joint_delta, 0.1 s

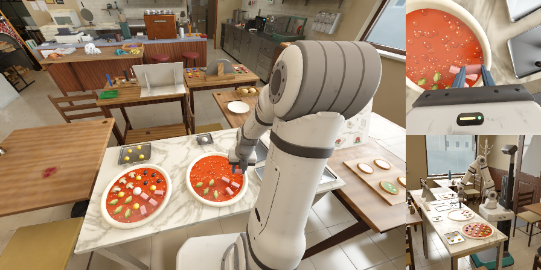R joints 10 14 135 -1 30 0, 412 -61 924, 1 -1 -100, -15 -99 1, 35. Torso joints 497. Base. Camera 6 143 1535, 74 -7 -67, -9 -100 0

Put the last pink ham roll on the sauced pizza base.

R500505501497496504499 B500500500
